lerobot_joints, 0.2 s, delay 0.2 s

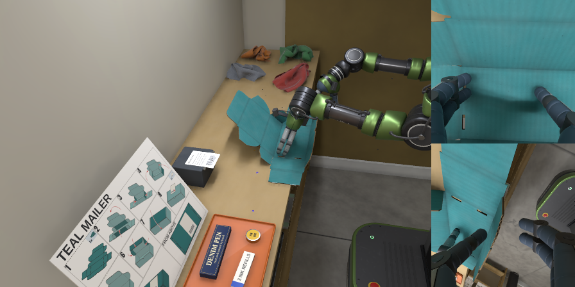R joints 8 -20 114 53 -55 132, 433 -144 910, 21 38 -90, -84 -41 -36, 45, tips 0 -32 146, 12 30 146, -12 30 147. L joints -16 5 91 35 -73 94, 542 38 881, 30 2 -95, -5 -100 -4, 89, tips 0 54 146, 12 -52 147, -12 -53 147. Torso joints 725. Base. Camera 388 1133 1674, 30 -76 -58, -95 -30 -10
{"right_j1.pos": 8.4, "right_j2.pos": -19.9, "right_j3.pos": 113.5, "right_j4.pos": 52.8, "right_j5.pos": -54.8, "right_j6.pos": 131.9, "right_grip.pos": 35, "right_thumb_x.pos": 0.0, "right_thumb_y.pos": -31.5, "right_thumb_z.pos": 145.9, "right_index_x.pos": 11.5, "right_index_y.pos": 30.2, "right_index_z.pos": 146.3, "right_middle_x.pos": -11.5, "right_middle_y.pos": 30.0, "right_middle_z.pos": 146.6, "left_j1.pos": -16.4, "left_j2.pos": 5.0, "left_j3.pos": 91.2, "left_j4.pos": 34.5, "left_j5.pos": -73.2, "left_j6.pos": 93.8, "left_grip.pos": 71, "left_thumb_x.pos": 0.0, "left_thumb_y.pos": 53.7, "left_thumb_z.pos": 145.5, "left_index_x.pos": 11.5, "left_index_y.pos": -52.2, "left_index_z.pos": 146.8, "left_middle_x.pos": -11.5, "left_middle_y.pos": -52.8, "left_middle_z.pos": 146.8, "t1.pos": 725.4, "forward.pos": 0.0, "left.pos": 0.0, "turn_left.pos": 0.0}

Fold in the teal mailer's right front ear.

{"right_j1.pos": 8.6, "right_j2.pos": -19.2, "right_j3.pos": 113.2, "right_j4.pos": 51.7, "right_j5.pos": -55.8, "right_j6.pos": 133.3, "right_grip.pos": 35, "right_thumb_x.pos": 0.0, "right_thumb_y.pos": -31.5, "right_thumb_z.pos": 145.9, "right_index_x.pos": 11.5, "right_index_y.pos": 30.2, "right_index_z.pos": 146.3, "right_middle_x.pos": -11.5, "right_middle_y.pos": 30.1, "right_middle_z.pos": 146.5, "left_j1.pos": -16.4, "left_j2.pos": 4.9, "left_j3.pos": 89.6, "left_j4.pos": 34.5, "left_j5.pos": -72.8, "left_j6.pos": 92.8, "left_grip.pos": 59, "left_thumb_x.pos": 0.0, "left_thumb_y.pos": 49.8, "left_thumb_z.pos": 146.2, "left_index_x.pos": 11.5, "left_index_y.pos": -52.6, "left_index_z.pos": 146.8, "left_middle_x.pos": -11.5, "left_middle_y.pos": -45.8, "left_middle_z.pos": 146.8, "t1.pos": 724.7, "forward.pos": 0.1, "left.pos": 0.0, "turn_left.pos": 0.0}
